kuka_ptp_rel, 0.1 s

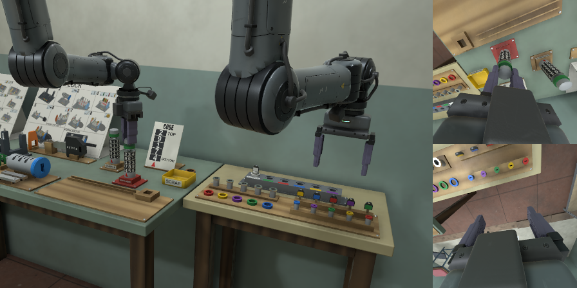R joints -4 -2 16 103 -2 -98 -14, 394 -345 993, 0 0 -100, 0 -100 0, 94. L joints 6 1 18 84 -73 -91 -151, 419 285 949, 0 0 -100, 45 89 0, 28. Torso joints 677. Base. Camera -416 -399 1244, 87 40 -27, 43 -90 5

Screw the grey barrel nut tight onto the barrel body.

L: PTP_REL {A1 0.07, A2 0.18, A3 -0.15, A4 -0.15, A5 -0.56, A6 0.17, A7 -1.64}
L: GRIP(0.4)
